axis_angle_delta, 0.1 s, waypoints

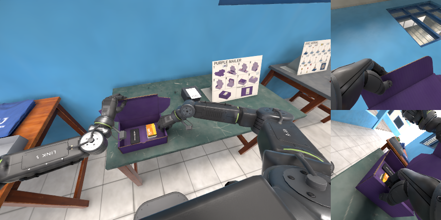R 454 -108 840, 15 9 -98, 7 99 10, 4, tips 13 29 104, 19 45 105, 3 47 106, -10 49 101, -23 50 92. L 519 52 1048, 75 -49 -43, -48 4 -88, 0, tips 16 -35 103, 20 -45 106, 5 -43 105, -11 -40 103, -23 -41 92. Base. Camera 127 -22 1374, 65 -19 -74, -27 -96 0

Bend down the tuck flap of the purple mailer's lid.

right position: 0.1 0.1 0.0; rotation: -0.38 0.25 0.89 0.8; gripper: 0.0; thumb: 0.4 2.9 -1.4; index: -0.3 -1.6 -0.7; middle: 0.1 -1.0 -0.5; ring: 0.0 -0.1 -0.1; little: 0.0 -0.2 -0.1
left position: 1.4 -0.1 -5.0; rotation: -0.08 -1.00 0.00 24.0; thumb: 0.0 -2.2 -1.2; index: -0.3 1.5 -0.7; middle: -0.1 0.8 -0.5; ring: 0.2 0.5 -0.3; little: 0.1 0.2 -0.1
base: 0.0 0.1 0.0
